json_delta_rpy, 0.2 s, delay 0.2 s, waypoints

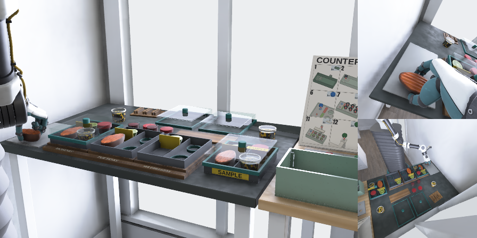R 570 -336 27, 23 12 -97, 43 -90 -1, 51, tips 15 14 124, 24 79 125, 6 79 125, -10 41 66, -21 39 59. Base. Camera -744 -80 439, 81 -52 -28, -55 -84 -2

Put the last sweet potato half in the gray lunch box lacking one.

{"arm": {"position": {"x": 0.0, "y": -0.5, "z": 5.1}, "rotation": {"roll": 0.1, "pitch": 0.1, "yaw": -1.0}, "grip": 0.42, "thumb": {"thumb_x": 1.0, "thumb_y": 6.1, "thumb_z": 0.0}, "index": {"index_x": -1.0, "index_y": -3.8, "index_z": 0.0}, "middle": {"middle_x": 0.0, "middle_y": -4.2, "middle_z": -1.0}, "ring": {"ring_x": 0.0, "ring_y": 0.0, "ring_z": -3.0}, "little": {"little_x": 0.0, "little_y": 0.0, "little_z": -2.0}}, "base": {"forward": -0.6, "left": 0.4, "turn_left": 0.0}}
